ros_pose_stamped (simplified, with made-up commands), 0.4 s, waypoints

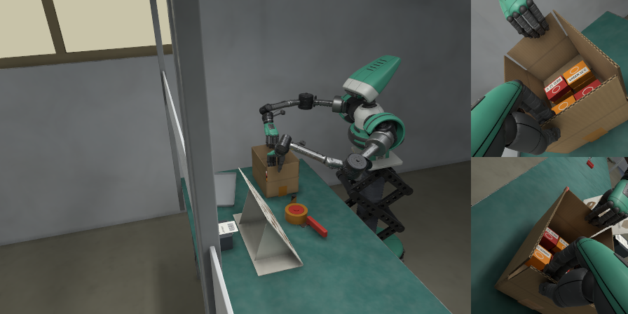R 565 -62 177, 0 0 -100, -21 98 0, 0, tips 15 39 125, 21 53 124, 5 53 125, -12 53 122, -28 52 109. L 583 209 173, 1 -1 -100, -22 98 -1, 0, tips 15 -37 124, 22 -50 126, 5 -51 125, -13 -50 122, -27 -50 110. Base. Camera 832 1732 1021, -2 -89 -45, -100 4 -5
right_pose: {position: {x: 0.5650, y: -0.0618, z: 0.1768}, orientation: {x: 0.104, y: -0.995, z: -0.001, w: 0.002}}
right_gripper: {position: 0.0000}
right_thumb: {thumb_x: 0.0151, thumb_y: 0.0393, thumb_z: 0.1250}
right_index: {index_x: 0.0213, index_y: 0.0526, index_z: 0.1243}
right_middle: {middle_x: 0.0045, middle_y: 0.0528, middle_z: 0.1252}
right_ring: {ring_x: -0.0124, ring_y: 0.0531, ring_z: 0.1223}
right_little: {little_x: -0.0278, little_y: 0.0521, little_z: 0.1094}
left_pose: {position: {x: 0.5829, y: 0.2094, z: 0.1727}, orientation: {x: -0.108, y: 0.994, z: -0.004, w: 0.004}}
left_gripper: {position: 0.0000}
left_thumb: {thumb_x: 0.0150, thumb_y: -0.0369, thumb_z: 0.1242}
left_index: {index_x: 0.0217, index_y: -0.0499, index_z: 0.1255}
left_middle: {middle_x: 0.0046, middle_y: -0.0505, middle_z: 0.1251}
left_ring: {ring_x: -0.0130, ring_y: -0.0501, ring_z: 0.1215}
left_little: {little_x: -0.0273, little_y: -0.0504, little_z: 0.1096}
base: {forward: 0.0000, left: 0.0000, turn_left: 0.000}

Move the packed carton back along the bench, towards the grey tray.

right_pose: {position: {x: 0.5636, y: -0.0616, z: 0.1735}, orientation: {x: 0.099, y: -0.995, z: -0.002, w: 0.001}}
right_gripper: {position: 0.0002}
right_thumb: {thumb_x: 0.0178, thumb_y: 0.0635, thumb_z: 0.1151}
right_index: {index_x: 0.0207, index_y: 0.0465, index_z: 0.1217}
right_middle: {middle_x: 0.0048, middle_y: 0.0459, middle_z: 0.1215}
right_ring: {ring_x: -0.0119, ring_y: 0.0499, ring_z: 0.1211}
right_little: {little_x: -0.0258, little_y: 0.0481, little_z: 0.1084}
left_pose: {position: {x: 0.5823, y: 0.2088, z: 0.1693}, orientation: {x: -0.110, y: 0.994, z: -0.005, w: 0.005}}
left_thumb: {thumb_x: 0.0179, thumb_y: -0.0590, thumb_z: 0.1152}
left_index: {index_x: 0.0194, index_y: -0.0382, index_z: 0.1209}
left_middle: {middle_x: 0.0049, middle_y: -0.0458, middle_z: 0.1222}
left_ring: {ring_x: -0.0117, ring_y: -0.0442, ring_z: 0.1185}
left_little: {little_x: -0.0269, little_y: -0.0496, little_z: 0.1094}
base: {forward: -0.0001, left: 0.0000, turn_left: 0.000}
